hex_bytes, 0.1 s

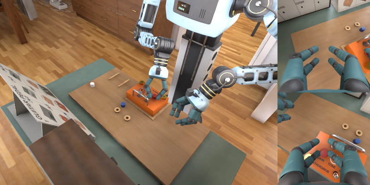R 99 565 551, -13 82 -56, -97 0 22, 20, tips 18 -18 131, 19 18 131, -19 17 131, -19 -17 131. L 181 544 414, -59 77 -24, -38 0 93, 24, tips 19 20 131, 19 -21 131, -19 -20 131, -19 20 131. Base. Camera 665, 4 71 71, 100 -5 0

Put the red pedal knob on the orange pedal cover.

800800800800800800BA580080080080080080080081280C8007F1809800800800800800800C86800800800800800800800800800800800800800800800
